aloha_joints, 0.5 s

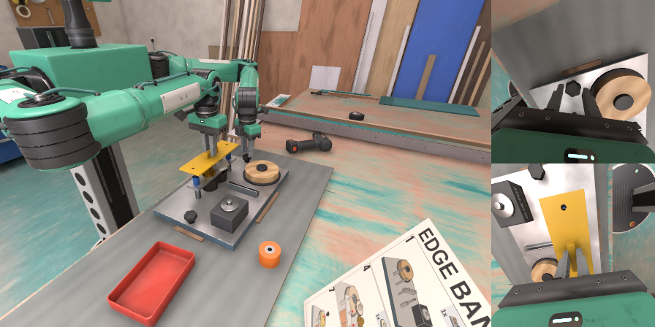R joints 93 14 -89 106 93 -91 4, 472 47 965, 0 0 -100, -100 2 0, 13. L joints 82 54 -89 118 -97 88 125, 502 238 882, 0 0 -100, 87 -49 0, 37. Torso joints 588. Base. Camera 891 -487 1317, -41 75 -51, 88 48 -1
[1.425, 0.938, -1.549, 2.060, -1.697, 1.528, 2.186, 0.34, 1.626, 0.238, -1.557, 1.853, 1.622, -1.584, 0.064, 0.12, 0.588, 0.000, 0.000, 0.000]

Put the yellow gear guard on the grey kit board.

[1.501, 0.933, -1.525, 2.074, -1.615, 1.581, 1.340, 0.33, 1.646, 0.510, -1.542, 2.086, 1.657, -1.594, 0.018, 0.00, 0.590, 0.000, 0.000, 0.000]
